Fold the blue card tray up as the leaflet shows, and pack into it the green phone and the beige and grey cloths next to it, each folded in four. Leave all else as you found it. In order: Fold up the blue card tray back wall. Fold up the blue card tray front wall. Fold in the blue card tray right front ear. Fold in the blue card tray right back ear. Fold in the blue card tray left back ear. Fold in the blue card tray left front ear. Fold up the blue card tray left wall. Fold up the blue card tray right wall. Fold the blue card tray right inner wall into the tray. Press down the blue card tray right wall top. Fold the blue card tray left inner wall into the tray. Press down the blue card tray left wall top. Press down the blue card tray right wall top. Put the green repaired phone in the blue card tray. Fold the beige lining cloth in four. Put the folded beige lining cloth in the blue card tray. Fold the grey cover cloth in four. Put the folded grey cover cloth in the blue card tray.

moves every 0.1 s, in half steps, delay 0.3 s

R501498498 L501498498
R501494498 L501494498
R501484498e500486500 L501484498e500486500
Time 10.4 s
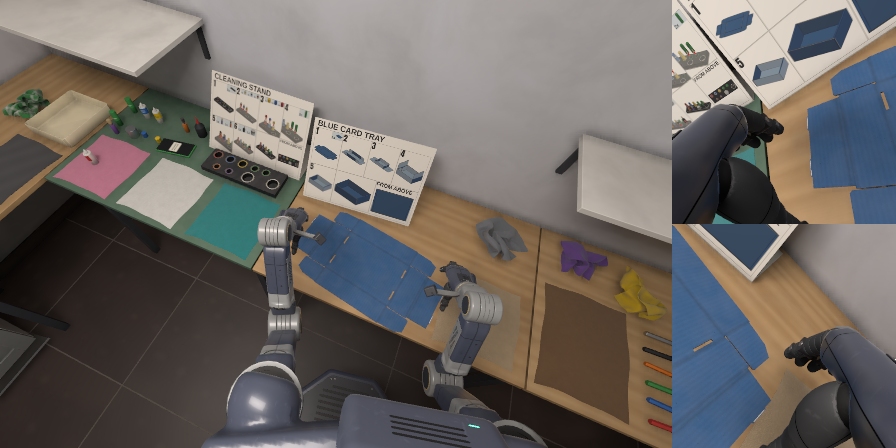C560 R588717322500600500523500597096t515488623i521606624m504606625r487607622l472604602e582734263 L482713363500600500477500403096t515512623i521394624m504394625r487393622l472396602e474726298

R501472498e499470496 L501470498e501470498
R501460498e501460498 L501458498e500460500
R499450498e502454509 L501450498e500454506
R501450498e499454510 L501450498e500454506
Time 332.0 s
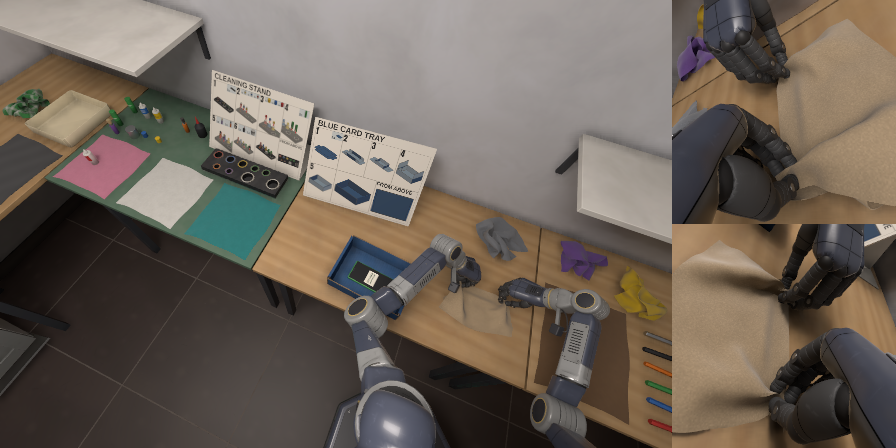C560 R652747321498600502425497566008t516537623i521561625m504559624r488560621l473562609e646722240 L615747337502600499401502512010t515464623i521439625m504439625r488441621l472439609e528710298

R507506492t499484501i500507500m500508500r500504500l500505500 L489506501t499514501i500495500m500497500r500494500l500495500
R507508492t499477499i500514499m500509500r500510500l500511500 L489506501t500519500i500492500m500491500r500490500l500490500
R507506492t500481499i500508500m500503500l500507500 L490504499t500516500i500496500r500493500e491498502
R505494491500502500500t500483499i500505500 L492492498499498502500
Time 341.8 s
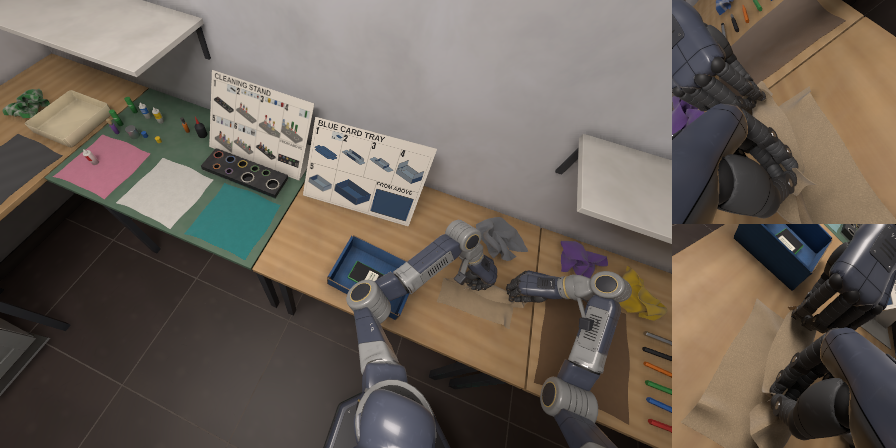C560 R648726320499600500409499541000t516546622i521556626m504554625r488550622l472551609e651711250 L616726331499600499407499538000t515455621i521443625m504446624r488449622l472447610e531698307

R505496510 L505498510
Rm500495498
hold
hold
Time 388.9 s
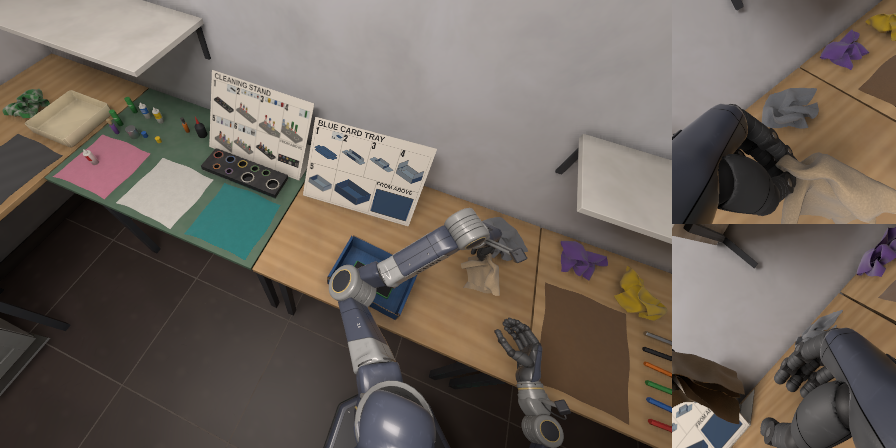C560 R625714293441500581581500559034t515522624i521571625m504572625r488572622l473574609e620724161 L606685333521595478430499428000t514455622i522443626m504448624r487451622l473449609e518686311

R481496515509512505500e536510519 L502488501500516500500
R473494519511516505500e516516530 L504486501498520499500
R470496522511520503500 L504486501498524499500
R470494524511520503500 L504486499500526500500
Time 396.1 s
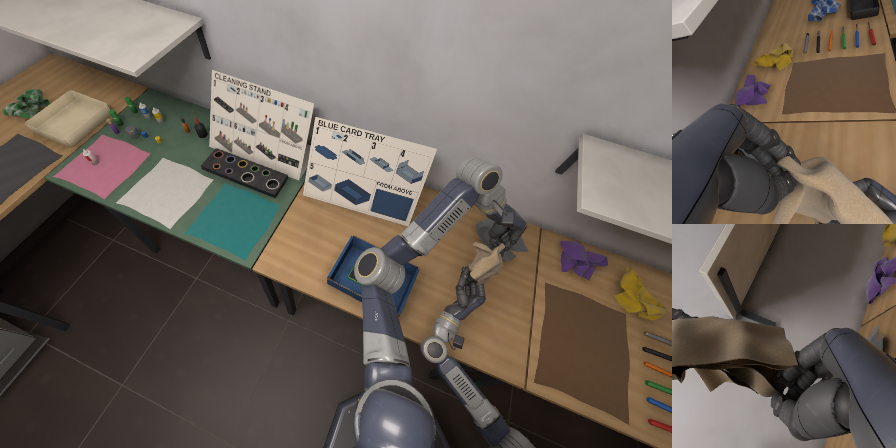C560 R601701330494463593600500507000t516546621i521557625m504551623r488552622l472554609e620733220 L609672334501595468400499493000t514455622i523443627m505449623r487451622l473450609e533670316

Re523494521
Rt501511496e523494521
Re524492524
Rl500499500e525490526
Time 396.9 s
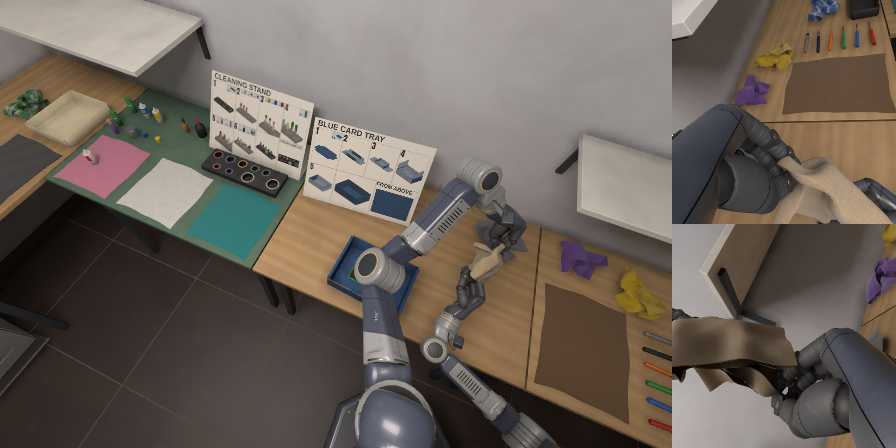C560 R601702330494463593600500507000t515547622i521557625m504550624r488550622l472552609e629731228 L609672334501595468400499493000t514455622i523443627m505449623r487451622l473450609e533671316

Re527478535
R504498495502496501500
R509498490502490501500 L498500499
R517496484504482501500e534512462 L496500499
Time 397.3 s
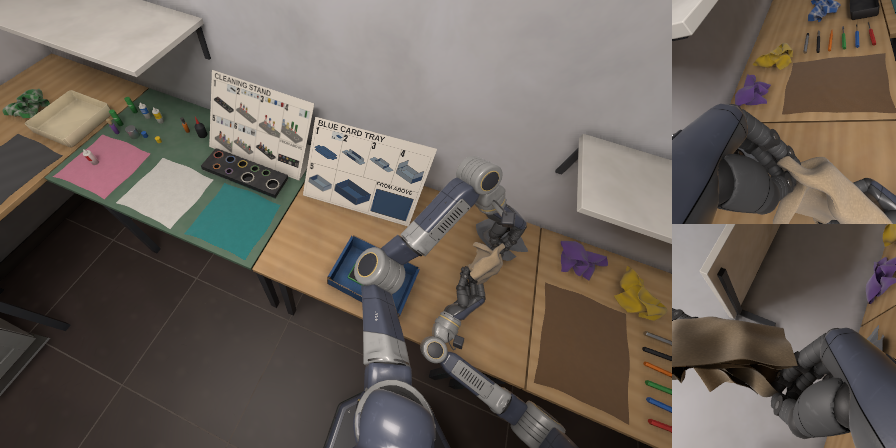C560 R601702330494463593600500507000t516547622i521557626m505549623r488549622l473551609e637726237 L609672334501595468400499493000t514455622i523443627m505449623r487451622l473450609e533671316

R527494479506476502500e544514444 L494500500
R532492476508470502500e544518423 L494500500
R533490472508466502500e536520408 L494502500
R533488474508466502500e532512414 L494502500
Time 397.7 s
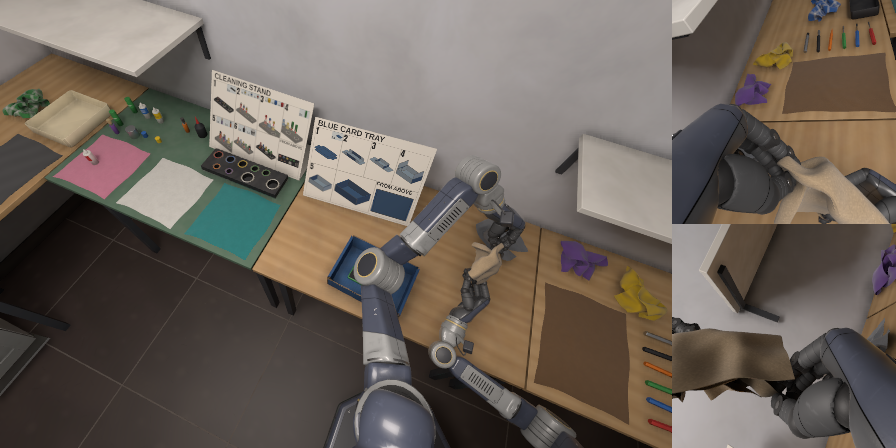C560 R604701328485460591599501517000t516547622i521557626m505549623r488549622l473551609e641727232 L608673334501595469400499493000t514455622i523443627m505449623r487451622l473450609e532671316

R534488479508466502500e535500431 L491500502
R532488483506466502500e555486450 L491500502
R532488483502466499500 L493502502
R533488481497464495500 L493502502
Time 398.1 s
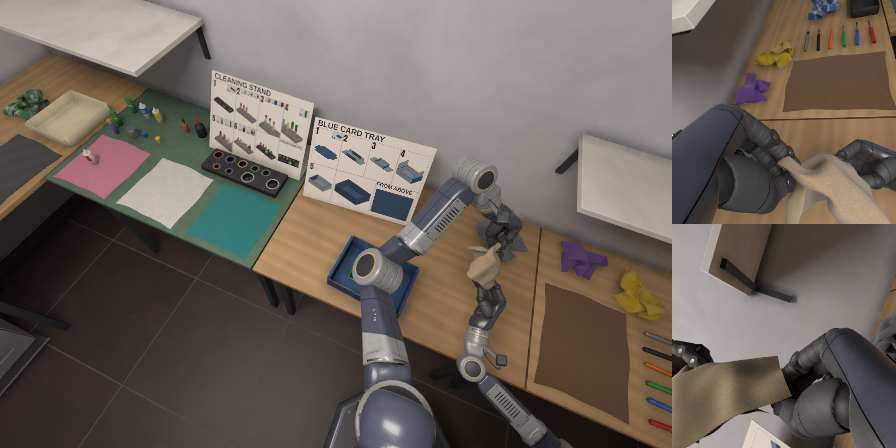C560 R610699322464455582591501541000t516547622i521557626m505549623r488549622l473551609e649731214 L607673335501595469400499493000t514455622i523443627m505449623r487451622l473450609e531671316

R532486478495464494500 L492502500
R529484481495464494500 L492500500
R526484485493464494500 L490500499
R522482488492468491500 L492502500
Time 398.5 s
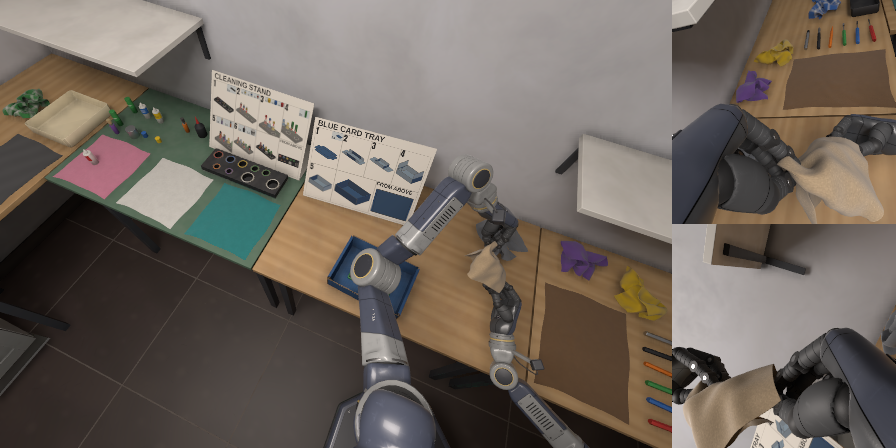C560 R617696317440456567574500567000t516547622i521557626m505549623r488549622l473551609e671721204 L605674336501595468400499493000t514455622i523443627m505449623r487451622l473450609e530672316

R517480493491474489500 L493504502
R514480496489482482500t501511495 L493502502
R514478496485494474500e532448485 L491502502
R512476493482500470500e525454480 L492502500
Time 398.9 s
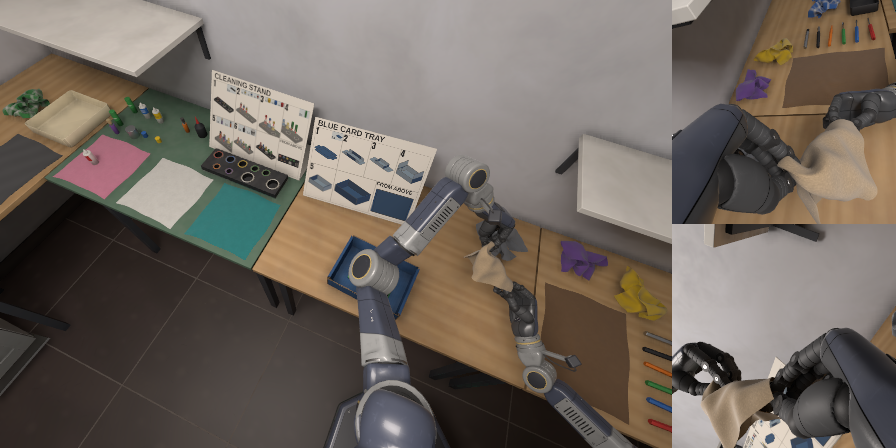C560 R621693314423465553556501583000t516547621i521557626m505549623r488549622l473551609e688703204 L604675336501595468400499493000t514455622i523443627m505448624r487451622l473450609e529672315

R509476490480500469500i499487495e531432493 L492502500i497515494
R507476492480498469500e543382517 L494504500
R506478495480498469500 L494504500
R505480497482500470500 L494504500
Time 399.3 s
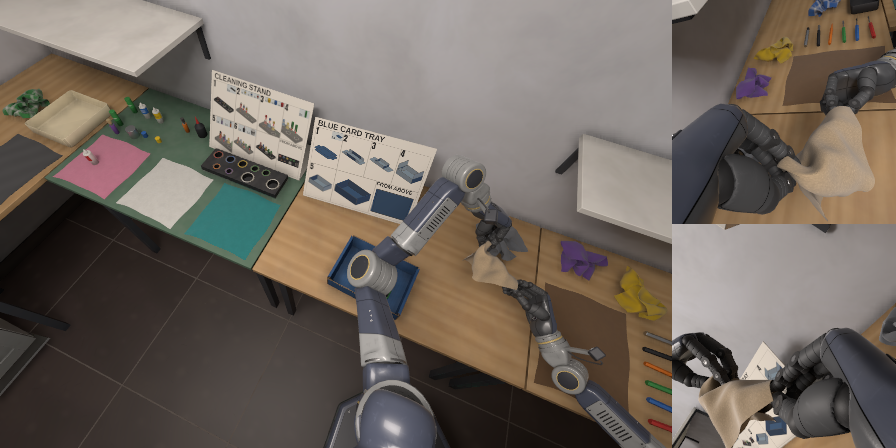C560 R624689313416489553554501584000t516547621i521557626m505549623r488549622l473551609e695690201 L602675337501595468400499493000t514455622i523443627m505448624r487451622l473450609e528673315

R503480497482502470500 L494504500
R501484498488502478500 L494504500
L496504499
R501498498498500499500 L498502499
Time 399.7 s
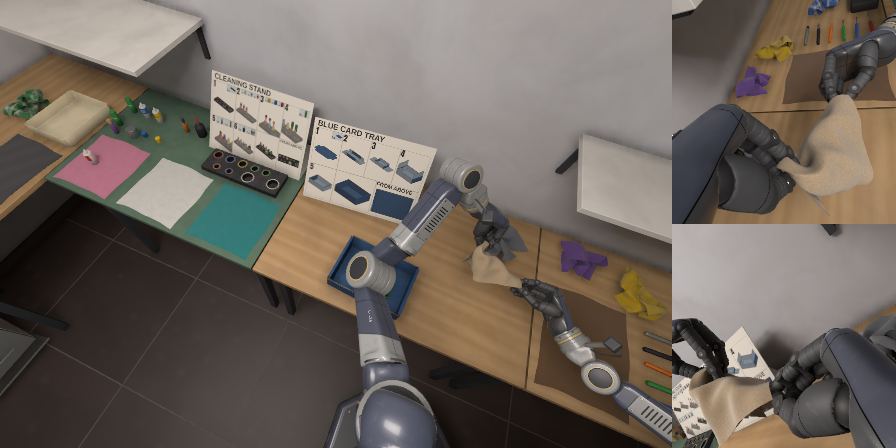C560 R625686313417517552553501585000t516547621i522557626m505549623r488549622l473551609e700652209 L601677337501595468400499493000t513455622i523443627m505449624r487451622l473450609e527674315

hold
hold
hold
hold
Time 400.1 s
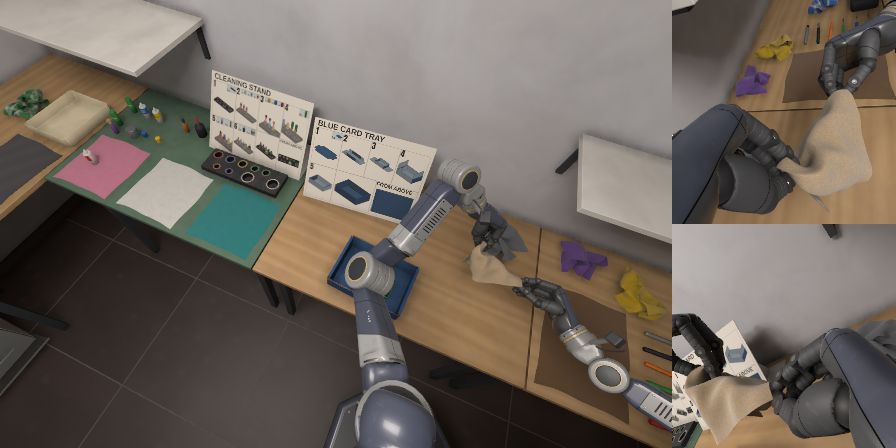C560 R625685313418522552554501584000t516547621i522557626m505549623r488549622l473551609e698645210 L601677338501595468400499493000t513455622i523443627m505449624r487451622l473450609e527675315

Lt504489495i498513495m499500500r500499500l499498500
Lt503500499i498505497m499495501r500493500l499494500
Lt502511501i498496498m500491501r500490500l499487501
Lt502514502i499494499m500491501r500486501l500489500
Lt501514502i499493500m500493501r500492500
R499498498 Lt500508501i500496500m500496501r500495500l501496500
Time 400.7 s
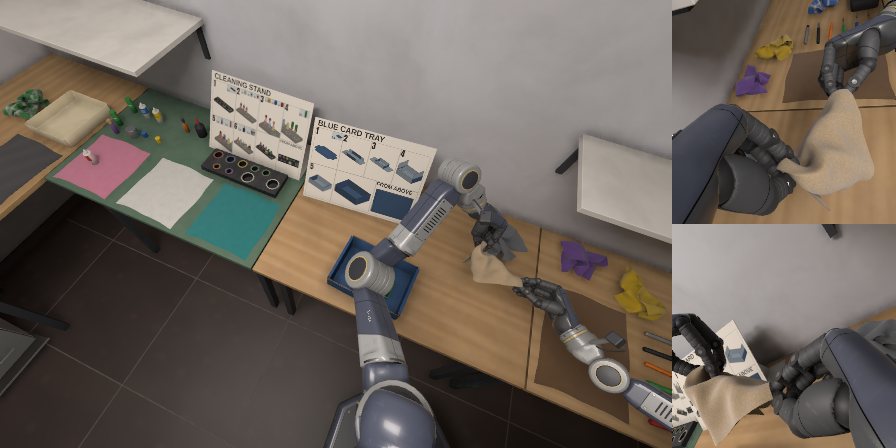C560 R625685313417522552554501584000t516547621i522557626m505549623r488549622l473551609e698646210 L601677338501595468400499493000t513457622i522443626m504446624r487447622l472446609e527675315

Lt500502500i500499500r500499499
Ll500498500
Lt500508500i500492500m500491500r500491500l500491500
L499500498
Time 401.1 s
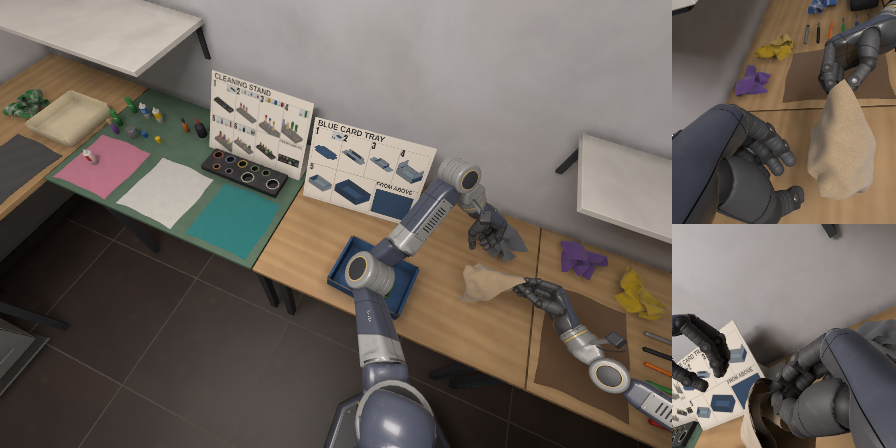C560 R625685313417522552554501584000t516548621i522557626m505549623r488549622l473551609e698646210 L601677338501595468400498493019t515471624i521436625m504437625r487437622l472435610e527674315

Ll500492500
hold
hold
hold
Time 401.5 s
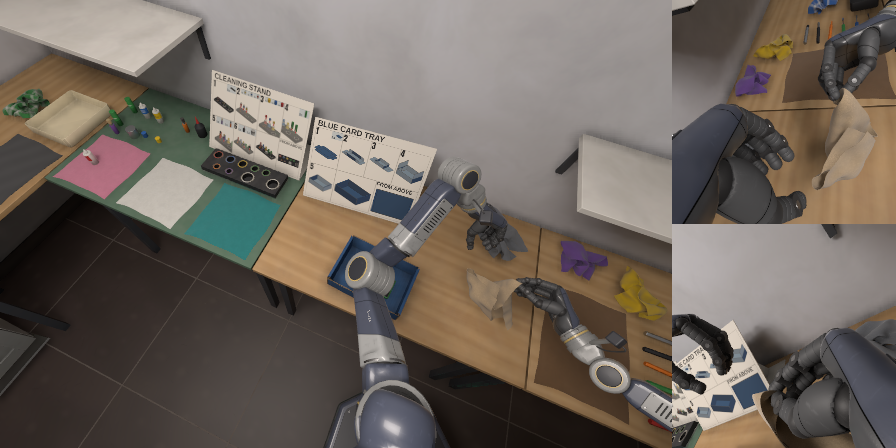C560 R625685313417522552553501584000t516548621i522557626m505549623r488549622l473551609e698646210 L601677338501595468400499493034t515478624i521429625m504429625r487428622l472427610e527675315

L495494503500498500500t500505500i500495500m500495500r500495500l500495500
L487490509500494500500t500501500i500498500m500498500r500498500l500499500
L478484516502488501500t500508500i500492500m500492500r500492500l500492500
L470480522502482501500t500510500i500490500m500490500r500490500l500491500e477486501
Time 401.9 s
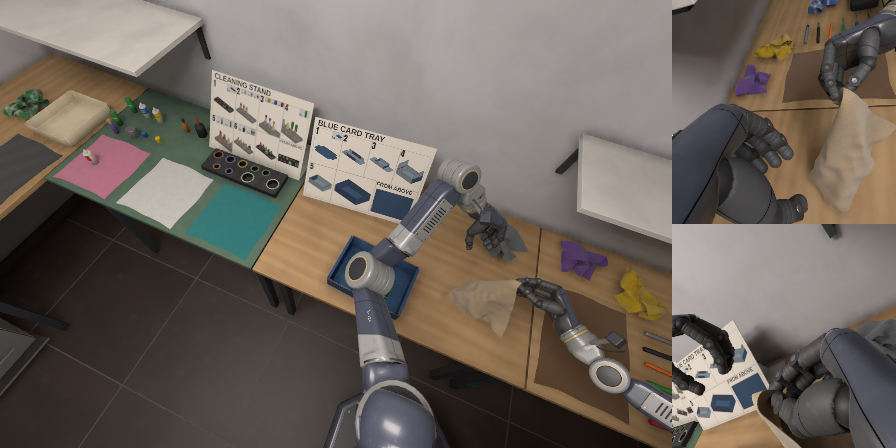C560 R625685313417522552553501584000t516548621i522557626m505549623r488549622l473551609e698646210 L601677338501595468400498492037t515479624i521428625m504427625r487427622l472424610e527674315

L463482520505480497500i500491500m500491500e461496497
L459492511515482492500t501500500i500499500m500499500r500499500l501498500
L458500502522486490500t500501500i500499500m500499500r500499500l501500500
L459504498524488490500t500499500i500502500m500502500r500502500l500502500
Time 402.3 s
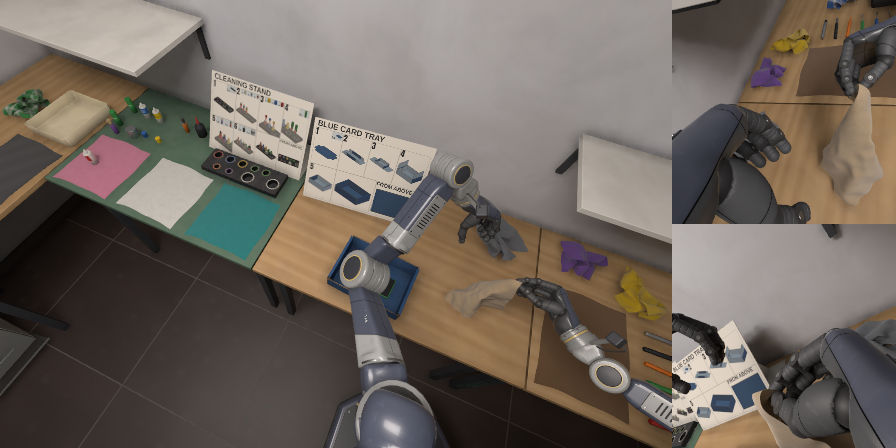C560 R625685313417522552553501584000t516548621i522557626m505549623r488549622l473551609e698646210 L596674342504595470402499482054t515487624i521418625m504418625r487418622l472415610e524673315

L462508495524488490500
L466514490524488489500t500499500i500501500m500501500l500499500
L469518484522488490500t500497500i500501500r500504500l500503500
L472522481519490491500t501491500i500504500m500502500r500505500l500505500
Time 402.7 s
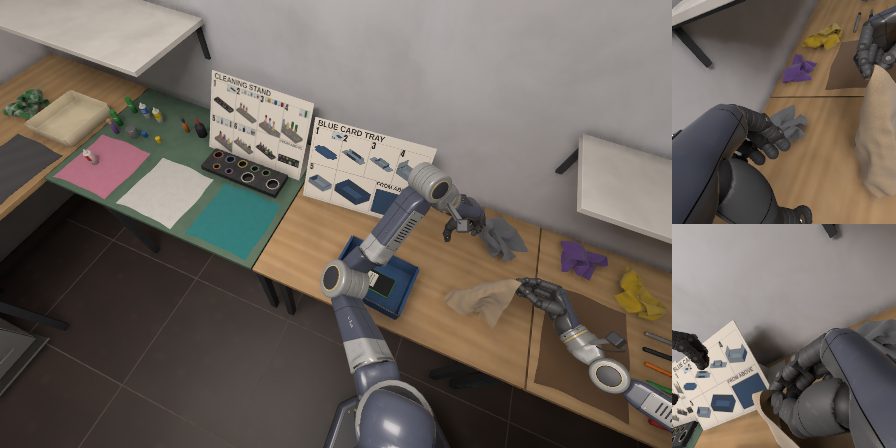C560 R625685313417522552553501585000t516548621i522557626m505549623r488549622l473551609e698646210 L588674344514598487405510472056t515489624i521418625m504418625r487417622l472415610e513679312

L479522481517492493500t500499500i500501500m500501500l500504499
L487518481512494495500t500494500i500504500m500503500l500502499
L493512488505498497500t499500500m500504500
L498504493502500499500t500494500i500503500m500502500
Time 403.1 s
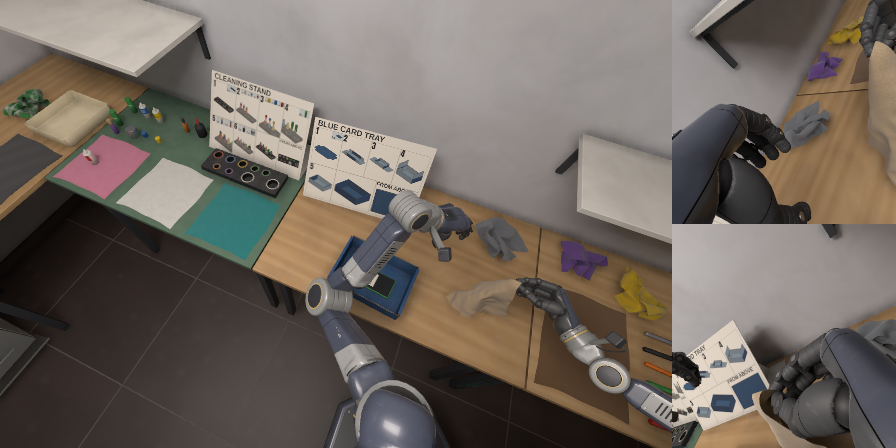C560 R625685313417522552553501585000t516548621i522557626m505549623r488549622l473551609e698646210 L581679341522598504408522466049t515484624i521420625m504419626r487421622l472420610e503690306

Lt501487498i500507499m500504499
Lt500501500i500501500m500501500
Li500499500
Lt499509501
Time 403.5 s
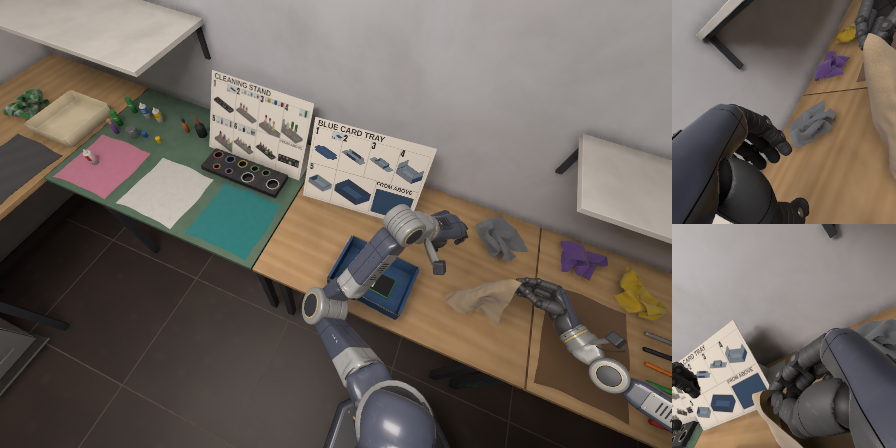C560 R625685313417522552553501584000t516548621i522557626m505549623r488549622l473551609e698646210 L580681340524597509410525466040t515478624i521424625m504423625r487422622l472421609e501696302

hold
hold
hold
hold
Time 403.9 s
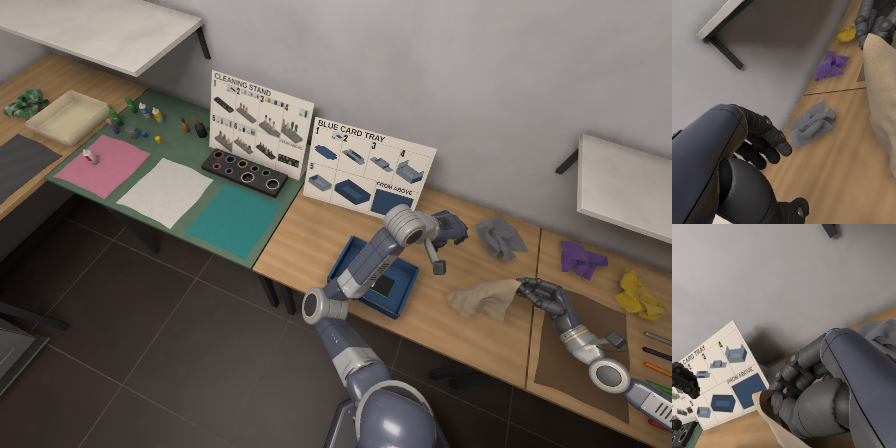C560 R625685313417522552553501584000t516548621i522557626m505549623r488549622l473551609e698646210 L580681340524597509410525466044t515483625i521424625m504423625r487422622l472421609e501696302

hold
hold
hold
hold
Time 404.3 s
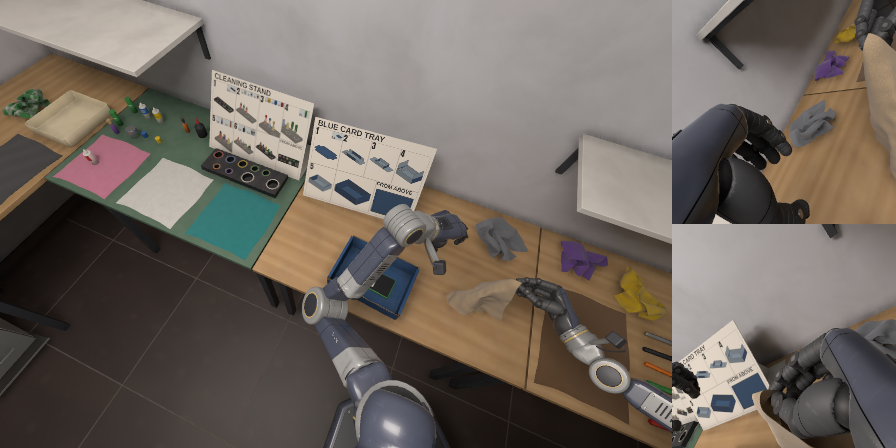C560 R625685313417522552553501584000t516548621i522557626m505549623r488549622l473551609e698646210 L580681340524597509410525466045t515483625i521424625m504423625r487422622l472421609e501696302

hold
hold
hold
hold
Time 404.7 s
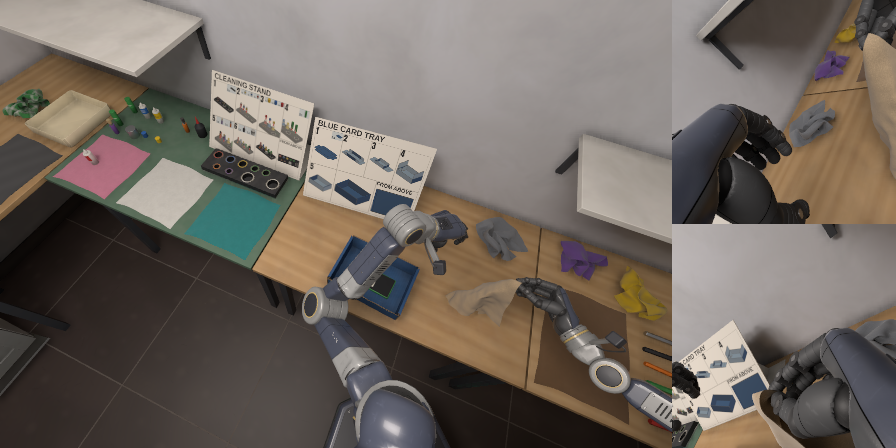C560 R625685313417522552553501584000t516548621i522557626m505549623r488549622l473551609e698646210 L580681340524597509410525466045t515483625i521424625m504423625r487422622l472421609e501696302

hold
hold
R499496498504498495500 L500500500500502500500
R501492498505494489500 L502500501499504502500
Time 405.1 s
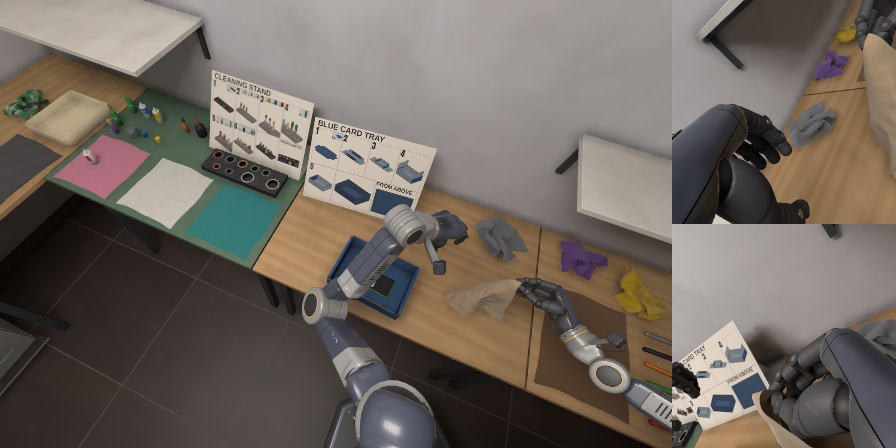C560 R625685313417522552553501584000t516548621i522557626m505549623r488549622l473551609e698646210 L580681340524597509410525466045t515483625i521424625m504423625r487422622l472421609e501696302

R500488500509490484500 L504500501499506502500
R500486500512488481500 L506502502499508502500
R500484500514486475500 L507502504499512502500
R500482500515484471500 L507502504499512502500
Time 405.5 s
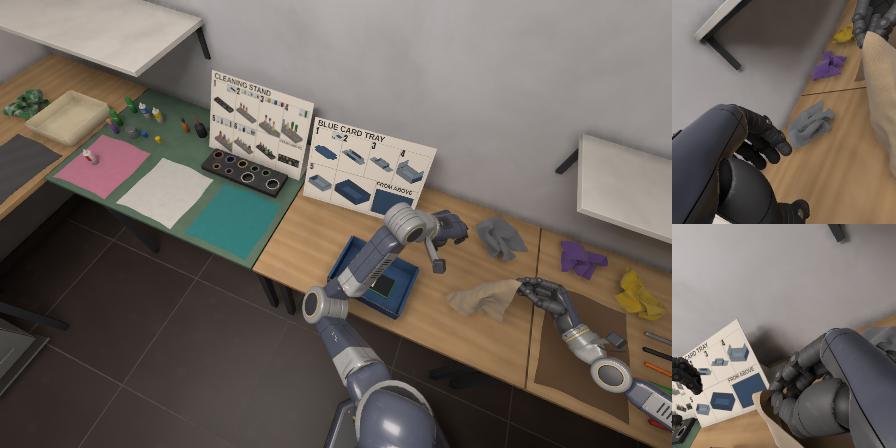C560 R625684313417525550551495586000t516548621i522557626m505549623r488549622l473551609e698646209 L581681340523597508409524467045t515483625i521424625m504423625r487422622l472421609e501695302

R498480501517484472500 L507502504499512502500
R498478501517484472500 L507502504501512502500
R499480502515484471500 L507502504501512502500e504488507
R499480502515484471500 L508502502499514502500t500499500l500501500
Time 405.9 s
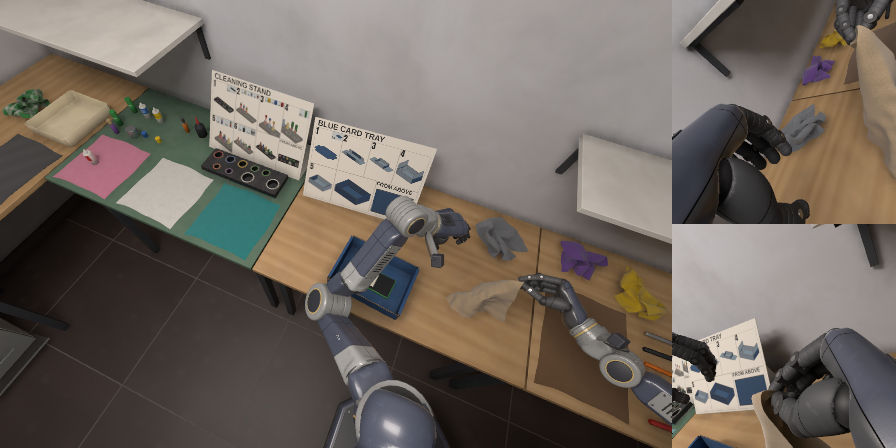C560 R625681313418536544538477590000t516548621i522557626m505549623r488549622l473551609e699650206 L582682341522597506406523475045t515483625i521424625m504423625r487422622l472421609e503694304

R499480502517484472500 L507502504499512502500
R498480501517482472500 L507502504499512502500
R498480501517482472500 L507502504499512502500
R498480501515484471500e496522520 L507502506501512502500
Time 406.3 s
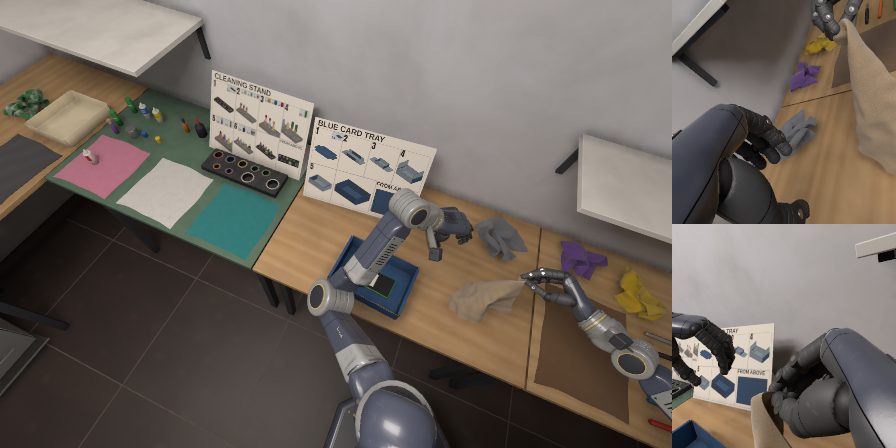C560 R625678314422549539519459589000t516548621i522556626m505549623r488549622l473551609e700663204 L584683342521598504403521485045t515483625i521424625m504423625r487422622l472421609e505692305

R496480501515484471500e497506524 L505502506501512502500
R497480503517484472500e497506524 L505502504499512502500i500501500m500501500r500501500
R497482503517482472500e496504526 L508502502499514502500
R498482501515482471500e496502528 L510504503499514502500
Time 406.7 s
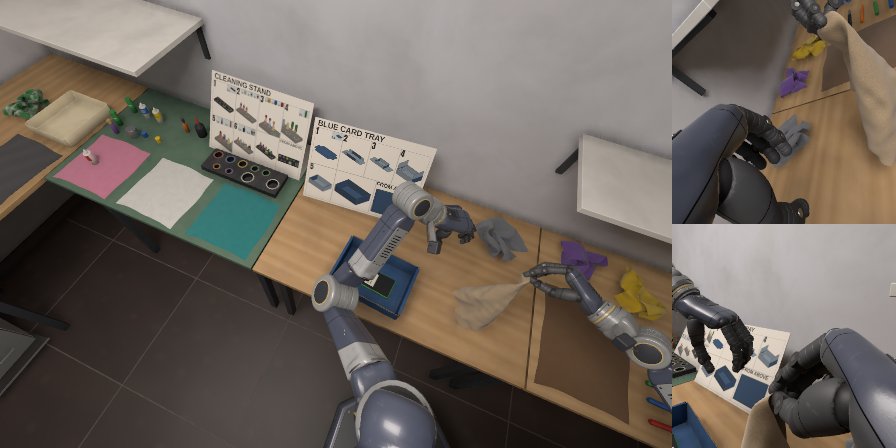C560 R625674314431563536494446584000t516548621i522556626m505549623r488549622l473551609e699675208 L586683344519598502402519495044t515482625i521424625m504423625r487422622l472421609e508689308

R498482501515484471500 L509502505501512502500
R498482501517484472500 L507502504501512502500
R497480503517484472500 L508502502499512502500
R497480503515484471500 L508502502499512502500
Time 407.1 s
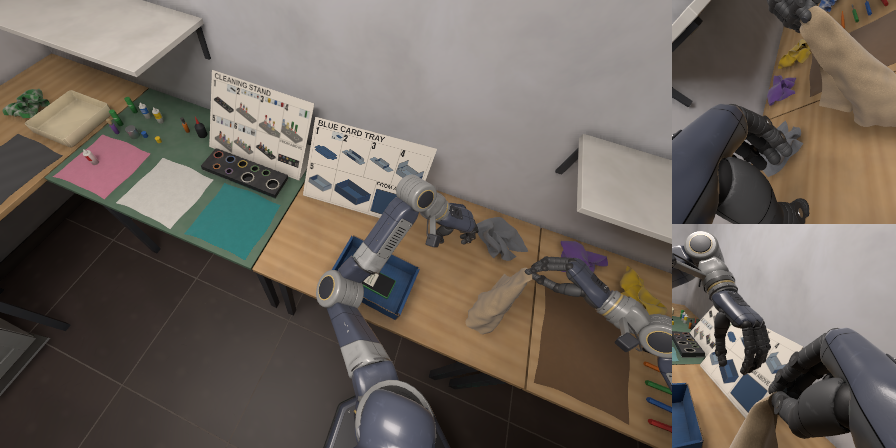C560 R625670315442573536471440575000t516548621i522556626m505549623r488549622l473551609e698675214 L588684345517598500402517505043t515482625i521424625m504424625r487423622l472421609e511687309

R497480503515484471500 L507502504499512502500
R497482503513484471500 L507502504499512502500
R499482504499496475500e500442521 L507502504501512502500
R498480508486508477500e499408516 L508500502501512502500e511492503
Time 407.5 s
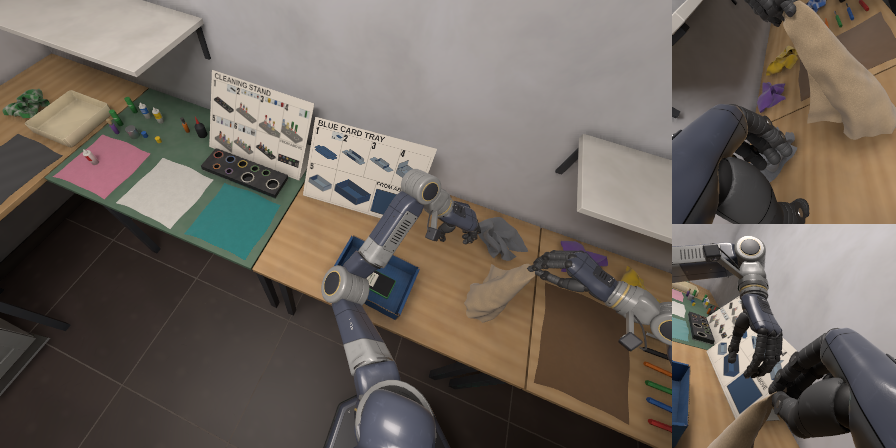C560 R626667316452579538452440564000t516548621i522556626m505549623r488549622l473551609e698673218 L589685346516599498402516513043t515482625i521424625m504424625r487423622l472421609e513685311

R498482508481514480500 L508500502499512502500e513482506
R498482508480514482500 L506500502499510502500e515482507
R500486506485512487500e488450517 L504502501501508502500
R499490504492508491500e490480518 L502502501
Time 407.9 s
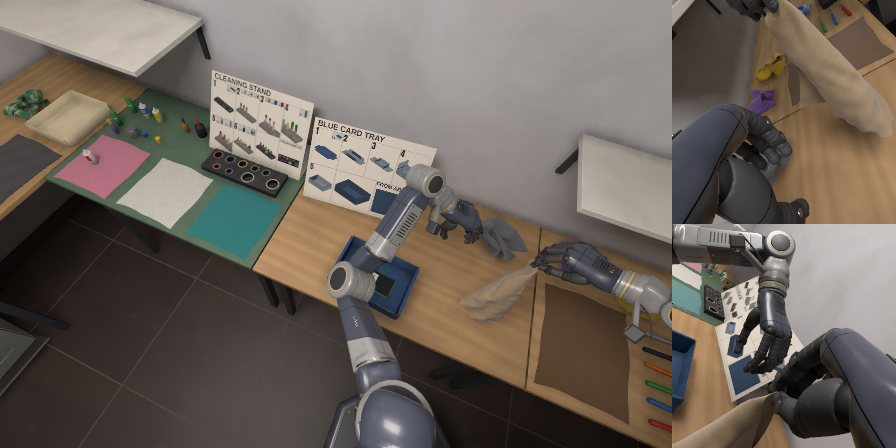C560 R626664318468588535440453565000t516548621i522556626m505549623r488549622l473551609e697660223 L591686347514599496404514522043t515482625i521424625m504424625r487423622l472421609e516682312

R500494500e495492511 L502498499500502500500
R501498498499502498500e499500504 L501498498
Re499502504
hold
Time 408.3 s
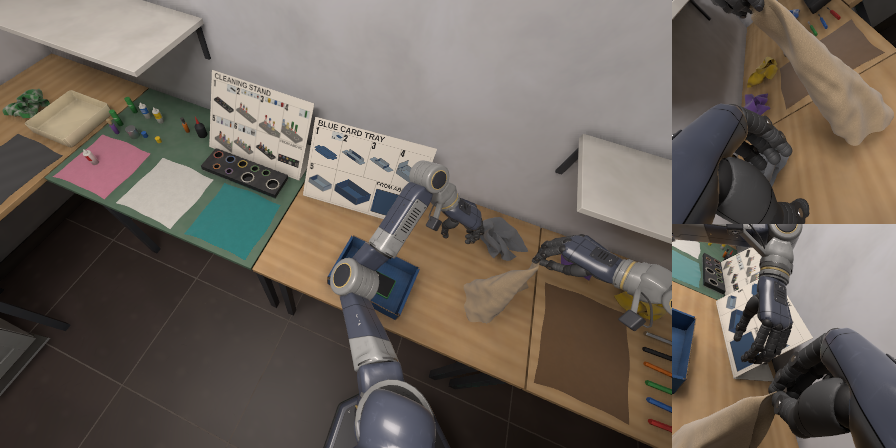C560 R626661319479594528442465574000t516548621i522556626m505549623r488549622l473551609e695648226 L592686348512599496405513527043t515482625i521424625m504424625r487423622l472421609e519680313

hold
hold
hold
R497500497
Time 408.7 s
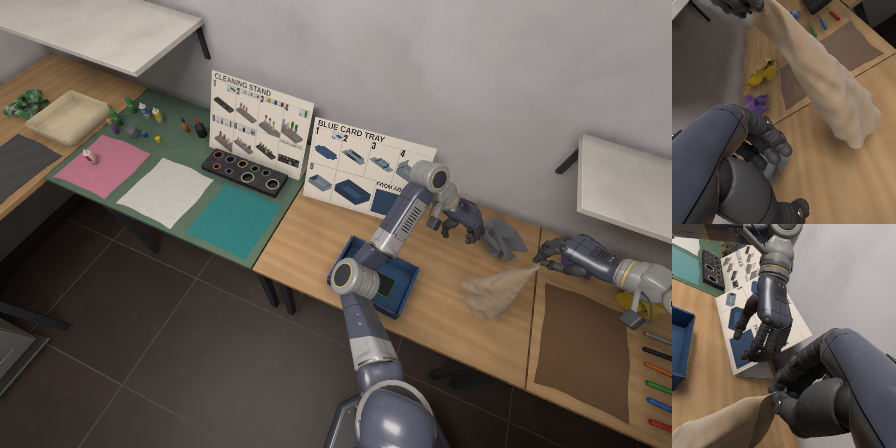C560 R627661319479594528442466574000t516548621i522556626m505549623r488549622l473551609e695647226 L592686348512599496405513527043t515482625i521424625m504424625r487423622l472421609e519680313

hold
hold
hold
hold
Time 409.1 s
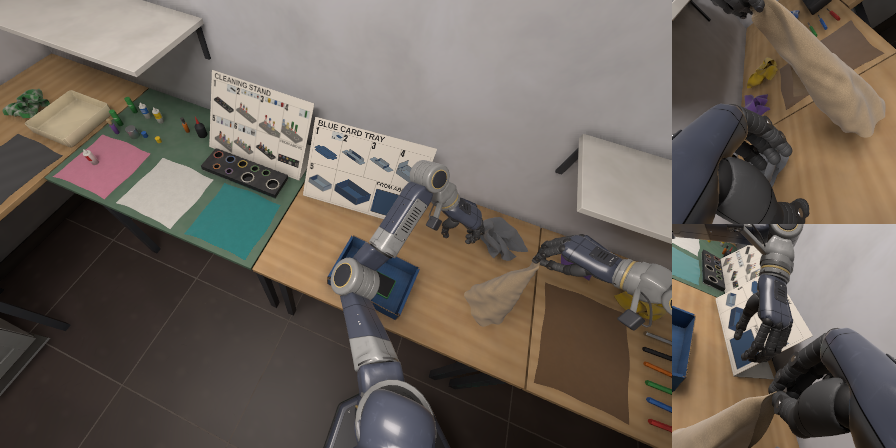C560 R626661319479594528442466574000t516548621i522556626m505549623r488549622l473551609e695647226 L592686348513599496405513527043t515482625i521424625m504424625r487423622l472421609e519680313

hold
hold
hold
hold
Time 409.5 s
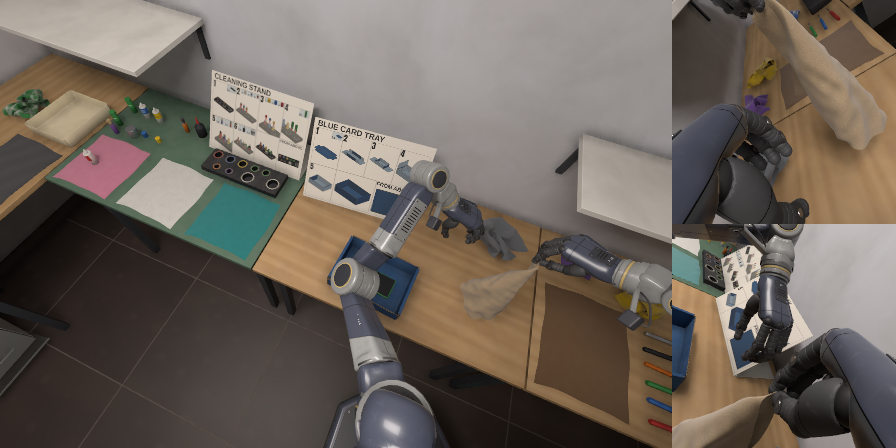C560 R626661319479594528442466574000t516548621i522556626m505549623r488549622l473551609e695647226 L592686348513599496405513527043t515482625i521424625m504424625r487423622l472421609e519680313

hold
hold
hold
hold
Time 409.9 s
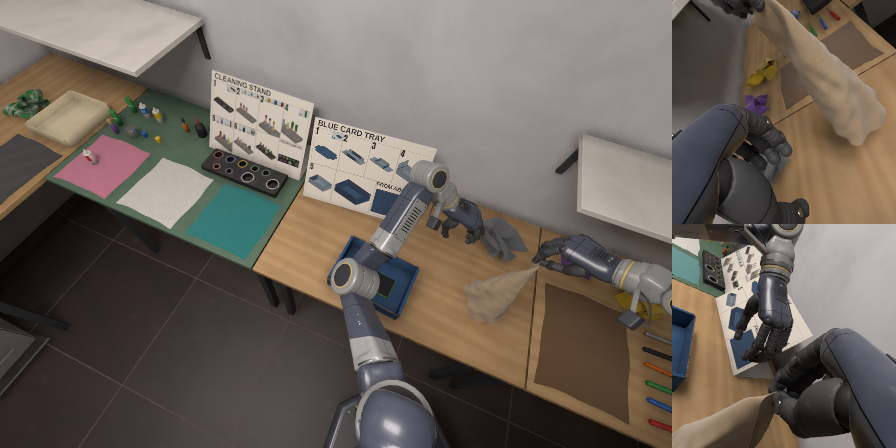C560 R626661319479594528442466574000t516548621i522556626m505549623r488549622l473551609e695647226 L592686348513599496405513527043t515482625i521424625m504424625r487423622l472421609e519680313

hold
hold
hold
hold
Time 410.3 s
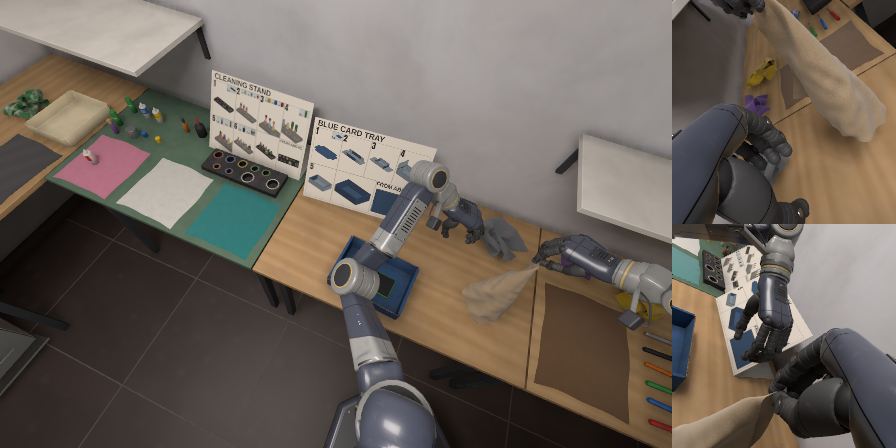C560 R626661319479594528442466574000t516548621i522556626m505549623r488549622l473551609e695647226 L592686348513599496405513527043t515482625i521424625m504424625r487423622l472421609e519680313

hold
hold
hold
hold
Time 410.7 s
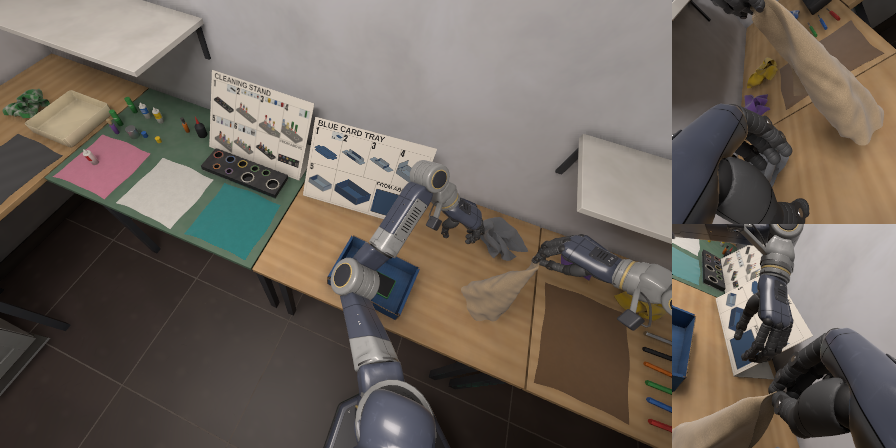C560 R626661319479594528442466574000t516548621i522556626m505549623r488549622l473551609e695648226 L592686348513599496405513527043t515482625i521424625m504424625r487423622l472421609e519680313

hold
hold
hold
hold
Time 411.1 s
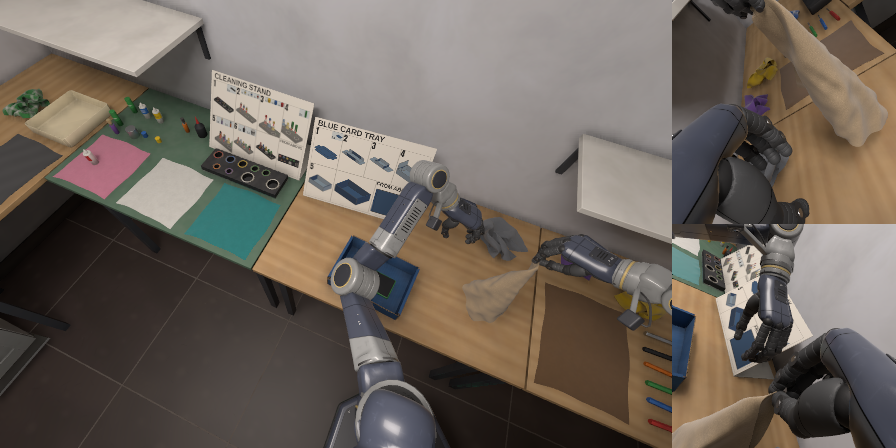C560 R626661319479594528442466574000t516548621i522556626m505549623r488549622l473551609e695647226 L592686348513599496405513527043t515482625i521424625m504424625r487423622l472421609e519680313

hold
hold
hold
hold
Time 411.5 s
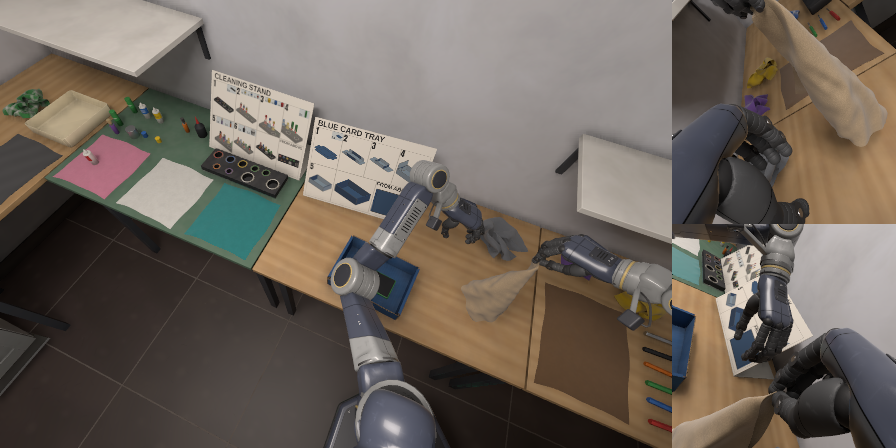C560 R626661319479594528442466574000t516548621i522556626m505549623r488549622l473551609e695647226 L592686348513599496405513527043t515482625i521424625m504424625r487423622l472421609e519680313

hold
hold
hold
hold
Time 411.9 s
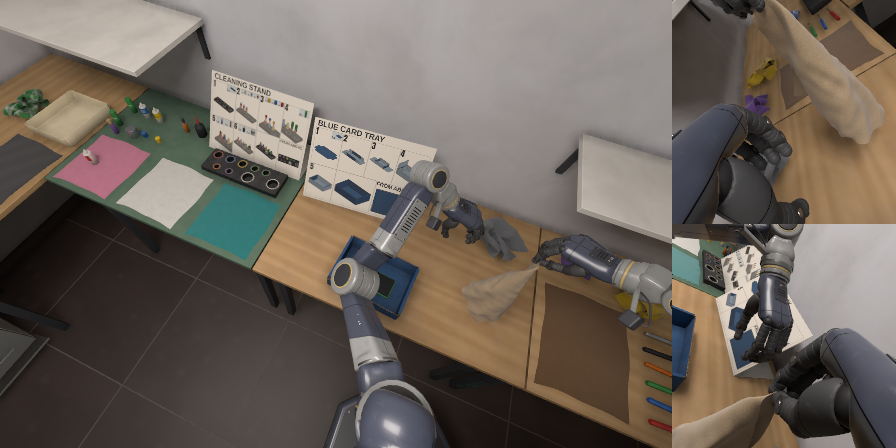C560 R626661319479594528442466574000t516548621i522556626m505549623r488549622l473551609e695647226 L592686348513599496405513527043t515482625i521424625m504424625r487423622l472421609e519680313

hold
hold
hold
hold
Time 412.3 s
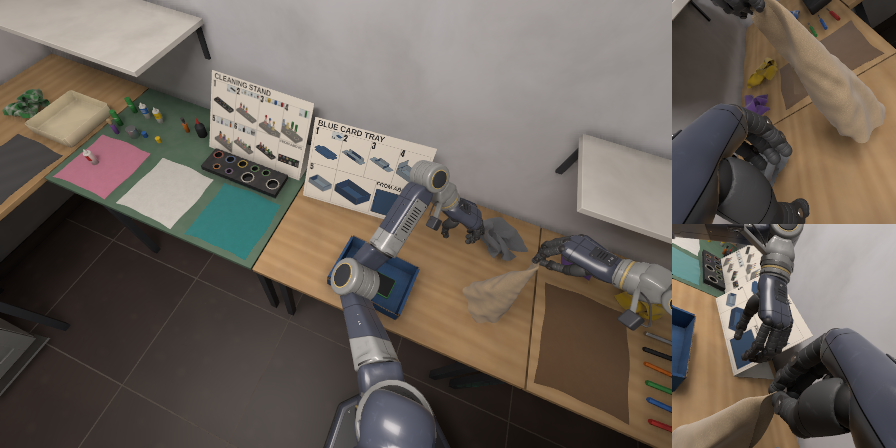C560 R626661319479594528442466574000t516548621i522556626m505549623r488549622l473551609e695647226 L592686348513599496405513527043t515482625i521424625m504424625r487423622l472421609e519680313

hold
hold
hold
hold
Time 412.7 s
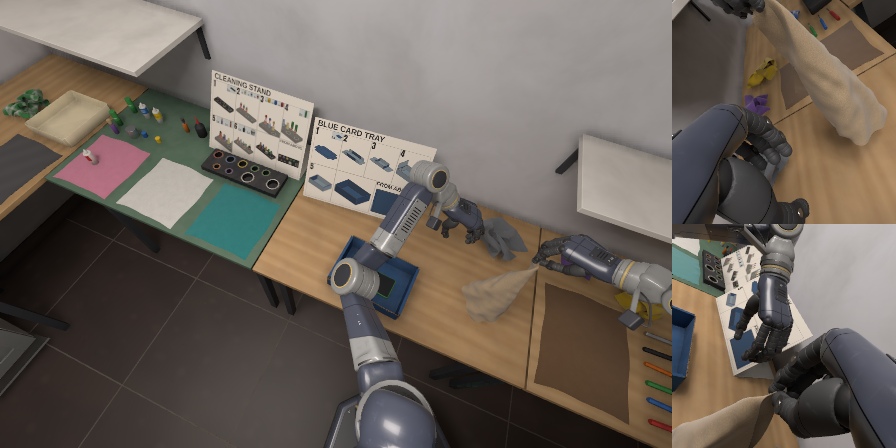C560 R626661319479594528442466574000t516548621i522556626m505549623r488549622l473551609e695647226 L592686348513599496405513527043t515482625i521424625m504424625r487423622l472421609e519680313

hold
hold
hold
hold
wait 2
